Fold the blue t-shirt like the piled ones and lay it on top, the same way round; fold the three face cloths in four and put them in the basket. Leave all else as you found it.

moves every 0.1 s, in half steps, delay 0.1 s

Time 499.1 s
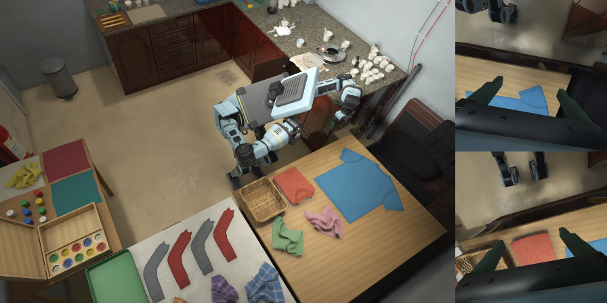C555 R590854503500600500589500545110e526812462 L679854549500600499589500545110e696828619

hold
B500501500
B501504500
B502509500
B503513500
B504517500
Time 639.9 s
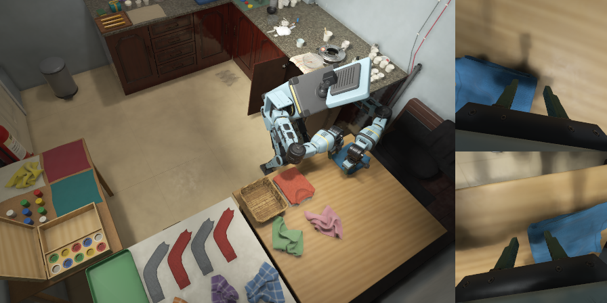C555 R676891514523597490582487556053e598833480 L693890487518598499418515445052e735825544

R503518497 L498518501
R503516497 L498514501
R501514497 L498512501
hold
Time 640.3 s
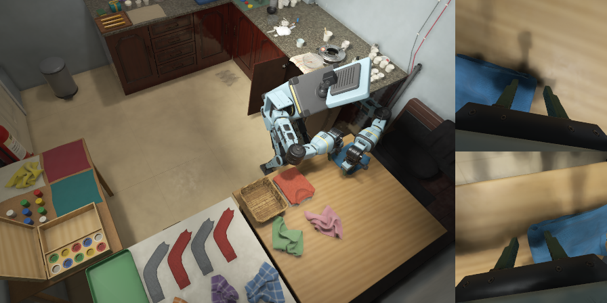C555 R677895513523597490582487556053e598835480 L693893487517598499418514445052e735828544

hold
L500500500
hold
R502500499
R502502499 L500502500
R502504499 L500504500
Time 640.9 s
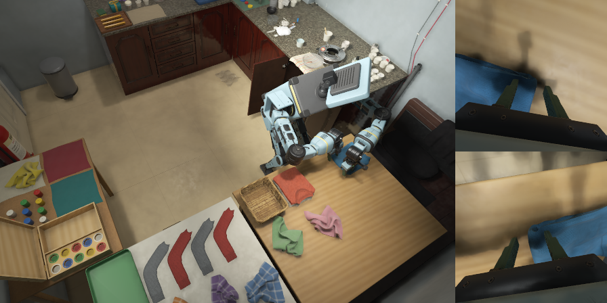C555 R677895513523597490582487556053e598836480 L693894487517598499418514445052e735828544

R500506500 L502506499
R500504500 L502506499
R502504499 L502506499
R502504499 L500506500
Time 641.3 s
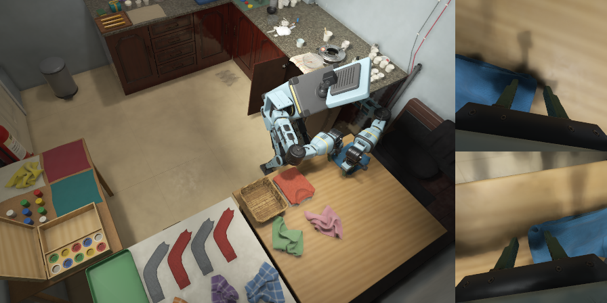C555 R677896513523597490582487556053e598836480 L693895487517598499418514445052e735829544

R502506499 L500506500
L500506500
R500504500 L502506499
R502506499
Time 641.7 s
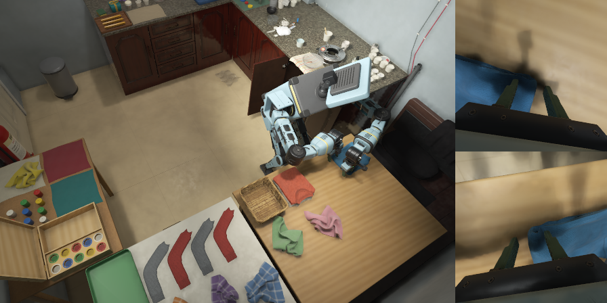C555 R677897513523597490582487556053e599837480 L693896487517598499418514445052e735829544

hold
R502504499 L500504500
R500504500
R500506500 L500504500
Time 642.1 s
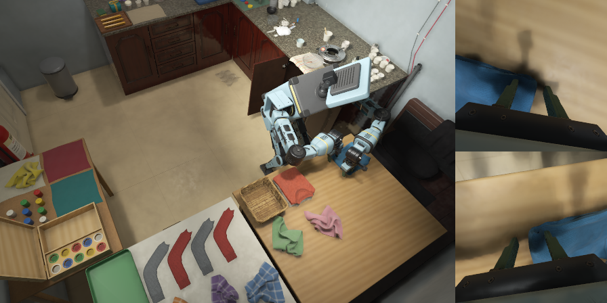C555 R677898513523597490582487556053e599837480 L693897487517598499418514445052e735830544

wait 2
L502504499
hold
R502504499502500499495 L503504501500500500495
R504504501 L505504502
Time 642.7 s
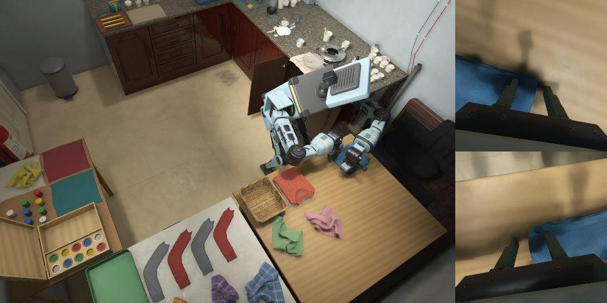C555 R677898513523597490582487556053e599838480 L693897487517598499418514445051e735830544

R505504502500500500495 L505504502498500501495
R506504504 L505504502
R505502502500500500494 L505504502501500502495
R505502502 L507504502
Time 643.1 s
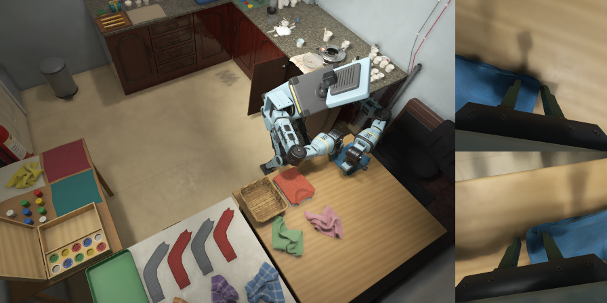C555 R678898513523597490581487556038e600838480 L694897488518598499418514445038e736830544

R505504502500500500495 L505504502500500500492
R505504502 L506504504
R505504502500500500493 L505504502500500500496
R505502502 L507506502
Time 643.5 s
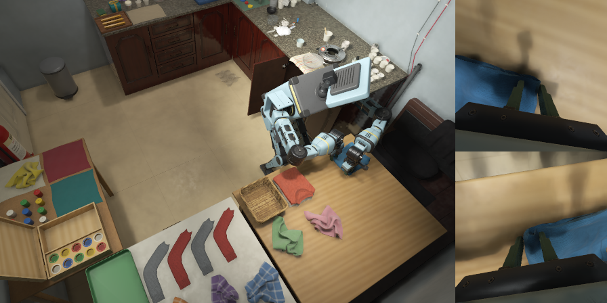C555 R679898514524597490581486557026e601838480 L695897488518598499418514445027e737830545

R505504502501500502495 L506506504501500502493
R505504502 L506504504
R505504502501500502494 L505504502498500501495
R505504502 L507504502
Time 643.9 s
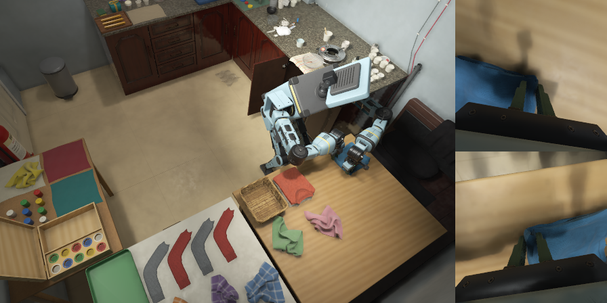C555 R680898515523597490581486557017e602838481 L696896489517599499417514445017e738830546

R505504502500500500494 L508506504500500500493
R506504504 L508504504
R503504503500500500494 L507506502500500500494
R503504501500500500494 L504506501500500500494
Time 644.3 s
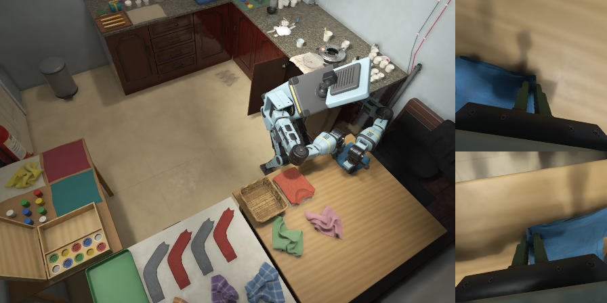C555 R681898515523597490581486556008e603838481 L697896489517598499417514445009e739829546

L503504501
R500506500
L503506501
hold
hold
R500504500
hold
hold
R500506500 L502506499
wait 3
R500504500
hold
hold
R500506500
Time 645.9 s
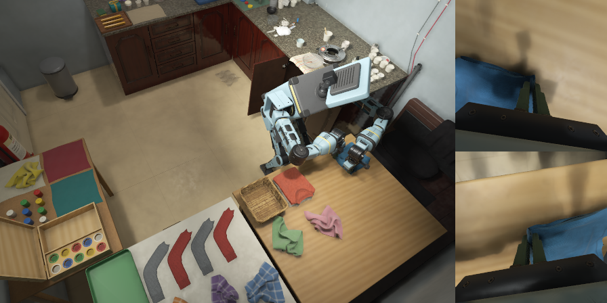C555 R682898515524597490581486556008e603838481 L697896490517598499417514445008e739829547

hold
hold
hold
hold
hold
R500504500
hold
R500506500
hold
hold
hold
hold
R500504500
hold
hold
R500506500
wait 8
R500504500
hold
R500506500
hold
hold
hold
R500504500
hold
hold
hold
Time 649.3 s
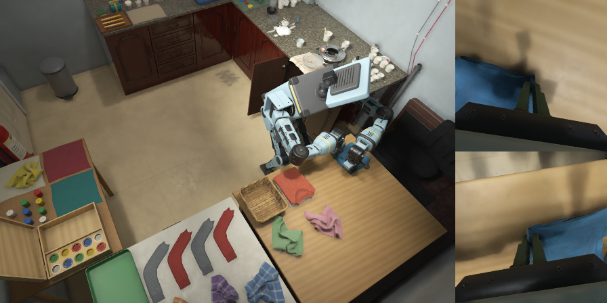C555 R682898515524597490581486556008e603838481 L697896490517598499417514445008e739829547

R501500502501500502500 L503500501
R501494502 L504494501501500502500
R503486503499500503500 L505486502
R503478503499502504500 L505480502499500503500
R504472505 L506472504499500503500
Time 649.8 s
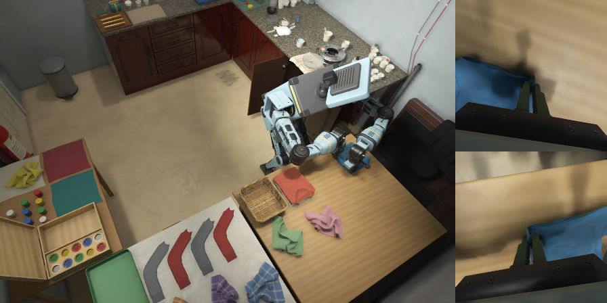C555 R682896516522597490582487556007e604837481 L698895490516599499417513445008e740829547

R503466503501502504500 L508468504501500504500
R506460504499502504500 L507460506499502504500
R508454505500500506500 L508454505499502504500
R512444510500500506500 L514444508500500506500e517470517
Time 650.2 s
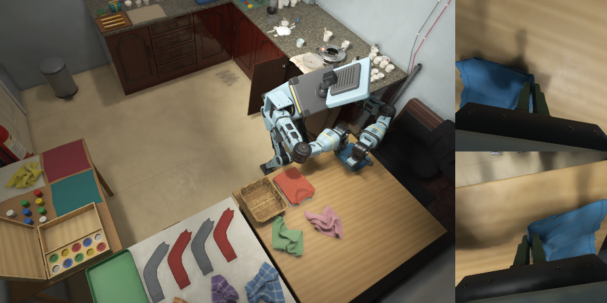C555 R683889516519598490583490555007e607833482 L699888491514599498417511446007e743826549

R515436512499502509500 L516436509499500509500
R517428513499502509500 L517428511497500510500
R519426512500502511500 L517428513499500509500
R514426510500500511500e532450523 L516426509499500509500e513486512
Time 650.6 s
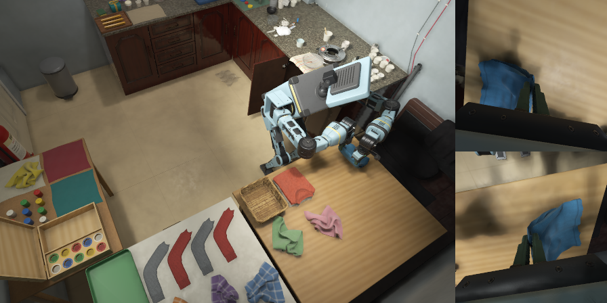C555 R686876519513598489584495554007e613825485 L702874493508600497416505446007e747820554

R509428507500500511500e525450521 L513428506499500509500e509466520
R503430503500496506500 L508430504498496507500
R500432500501490504500 L503428503501490502500
R494432496503488501500 L503432503503488501500
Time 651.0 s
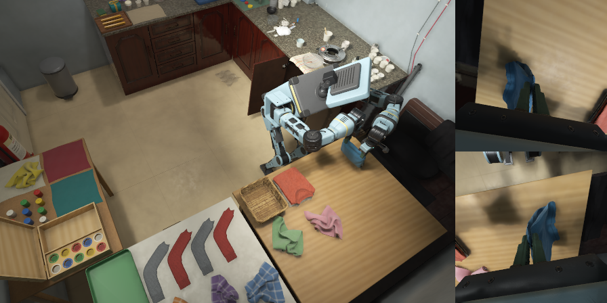C555 R688860520507599489584500555007e618815489 L705858495502600496417500445007e750813558

R492436495503488501500 L503436501503488501500
R492442495503488501500 L503442501503488501500
R489450493501488502500e489472506 L501450502503488501500
R488464491501484502500e482470504 L501464502501484502500e491476505
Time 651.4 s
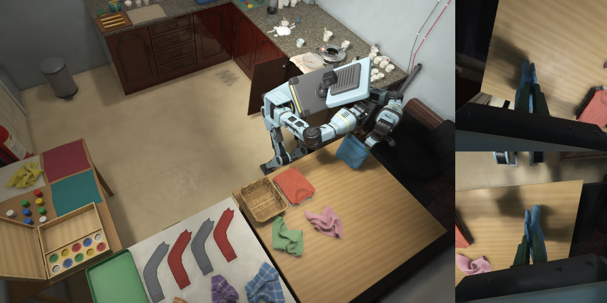C555 R687846519507599491578500562007e617809491 L706844495502600498422500438007e747807559

R488476490501478502500e477472502 L501476502501478502500
R486484486503474501500e477488496 L503482501500474500500
R482488481503472501500e478500491 L503488501502472499500
R481490477501470502500 L503490501503470501500
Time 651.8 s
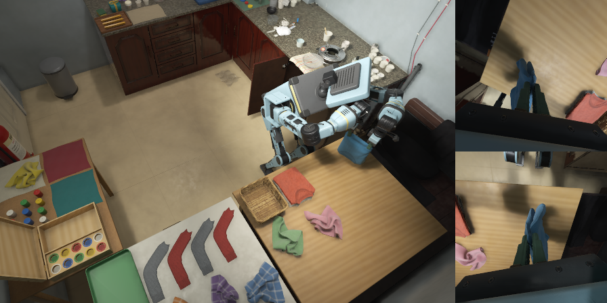C555 R684839517507600493568500573007e612804491 L706838496501600499432500427007e746803559

R480490473501470502500 L503490501501468502500
R482494473501470502500 L501492502500470500500
R482496473500468500500e469500490 L501496502500470500500
R483498472500468500500e468490495 L499498503500468500500
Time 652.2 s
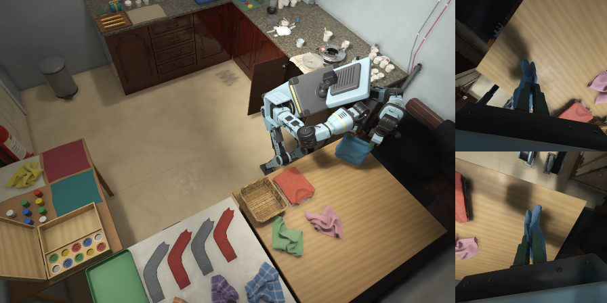C555 R680838511507600496550500587007e608806488 L706836496500600500451500413007e745802560

R485498471500468500500e475496494 L499498503500466500500
R485500471501466502500e480506492 L497500503500466500500
R487500471500466500500 L497500503500466500500
R488500468500466500500 L497500503500466500500
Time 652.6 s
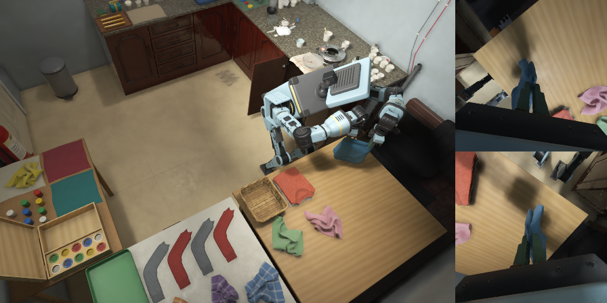C555 R677837505508600498527500596007e602805487 L706836497500600500474500404007e745800560

R490500467500466500500e483502495 L497500503500466500500
R493500469500466500500e480494499 L495500504500466500500
R495498470500466500500e487498498 L495498504500466500500e498488505
R498498471500466500500e495504498 L496500506500468500500
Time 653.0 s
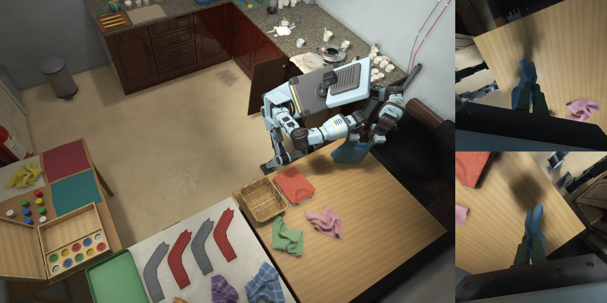C555 R675837498508600500502500600007e599806485 L705836497500600500499500400007e745799561

R499500473500466500500 L496500506500468500500
R501502474500468500500 L493500505500468500500
R501500474500470500500 L493498505500470500500
R503500478500472500500e501496502 L493500505500472500500
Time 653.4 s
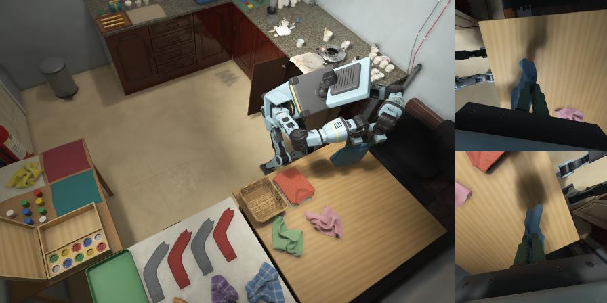C555 R675837492508600502477500597007e598808485 L704835498500600500523500403007e745798562

R503500480500474500500e498486505 L495500504500474500500
R504498482500478500500e499490504 L495500504500478500500
R503500486499480498500 L495500504500480500500e498490505
R504500488499484498500 L497500503500484500500
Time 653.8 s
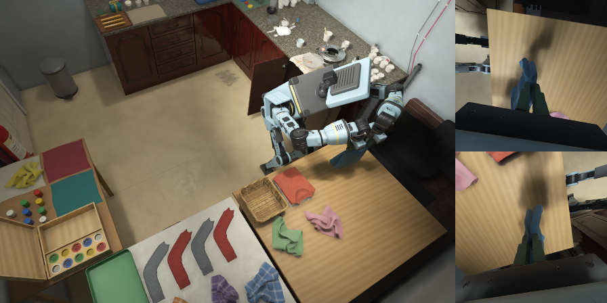C555 R675837487507600504459499591007e599807485 L703836499500600500542500409007e744797563

R504500488500486500500 L497498503500486500500
R504500492500488500500 L499500503500488500500
R502500495500490500500 L498500501500492500500
hold
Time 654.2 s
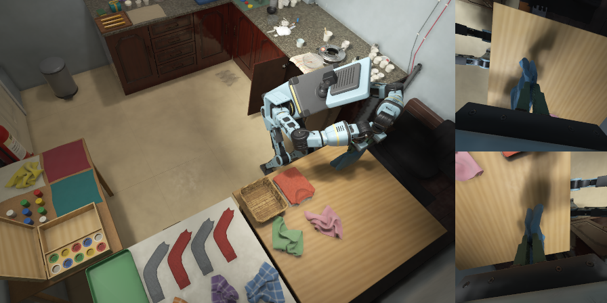C555 R676837485507600504449500586007e600808485 L702836500500600500552500414007e744795563

hold
hold
hold
hold
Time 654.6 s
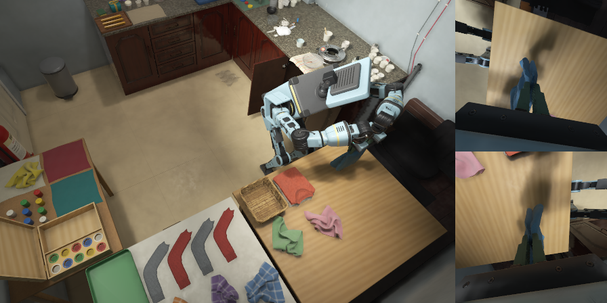C555 R676837485507600505447500585007e600808485 L702835500500600500553500415007e744795563

hold
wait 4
B500499500
B500495500
L500500500 B499491500
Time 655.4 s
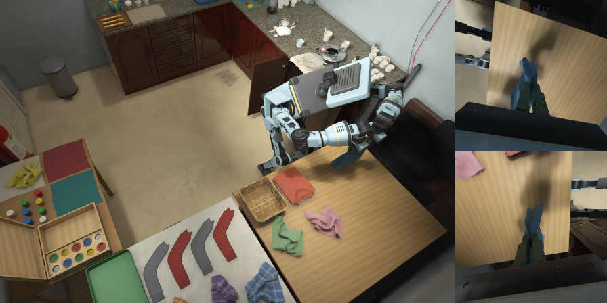C555 R676837485507600505447500585007e600808485 L702836500500600500553500415007e744795563

B499487500
B499483500
B499480500
R499500498 B499477500
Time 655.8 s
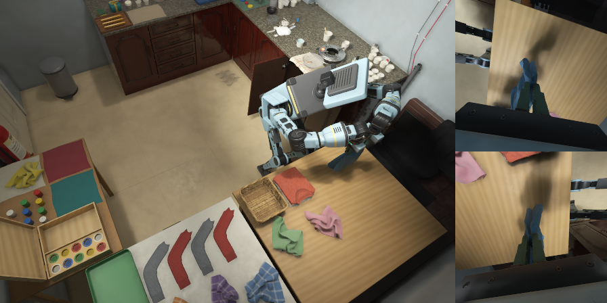C555 R671837483507600504447500585007e595808483 L697836498500600500553500415007e739795561

B499474499
B498471499
B498469500
B498467500
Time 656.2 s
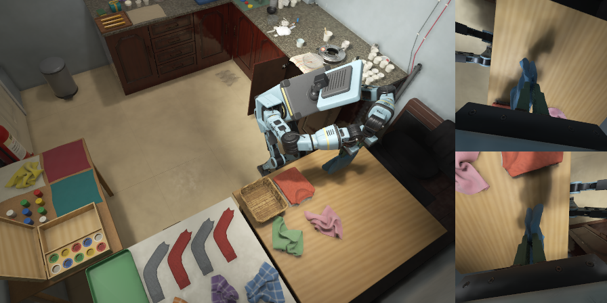C555 R661837478507600505447500585007e585808479 L686836493500600500553500415007e729795557

B498465500
B498463500
B498462500
B498462499
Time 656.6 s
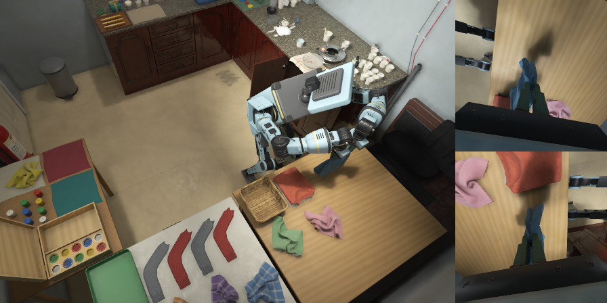C555 R647837472507600504447500585007e571808473 L672836488500600500553500415007e715795551

B498461499
B498461500
B498462500
B498463500
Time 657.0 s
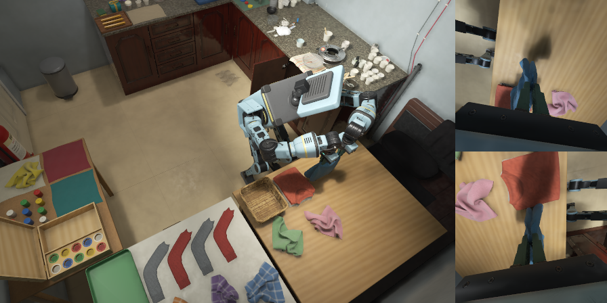C555 R631837465507600505448500585007e555808466 L657836481500600500552500415007e699795544

B498464499
B498465499
B499466500
B499469500
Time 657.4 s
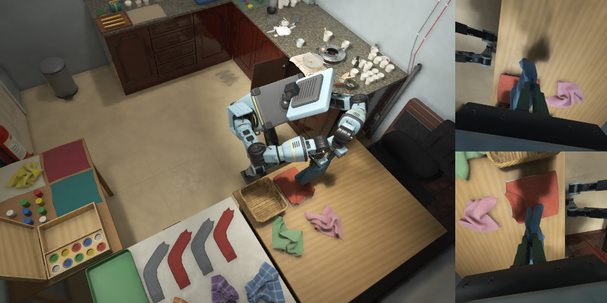C555 R616837459507600504448500585007e540808460 L642836475500600500552500415007e685795538

B499472500
B498474500
B498477500
B499481499
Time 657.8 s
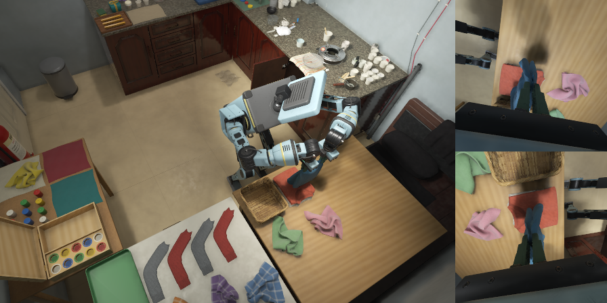C555 R605837454507600505448500585007e529808455 L630836470500600500552500415007e673795533

B500484499
B500487500
B499491501
B499495500
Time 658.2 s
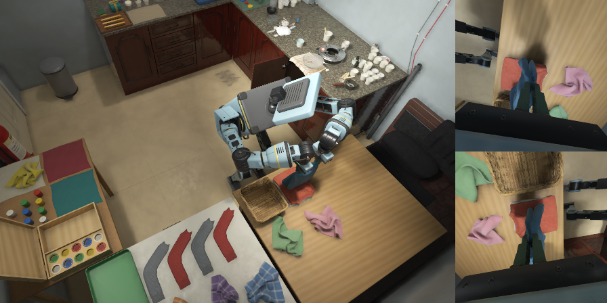C555 R598837451507600505448500585007e522808452 L623836466500600500552500415007e666795529

hold
hold
hold
hold
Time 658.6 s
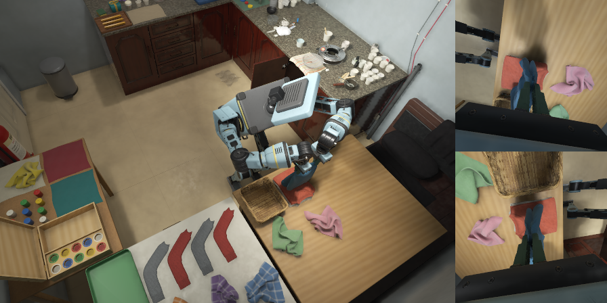C555 R597837451507600504448500585007e520808452 L622836466500600500552500415007e665795529

hold
hold
hold
hold
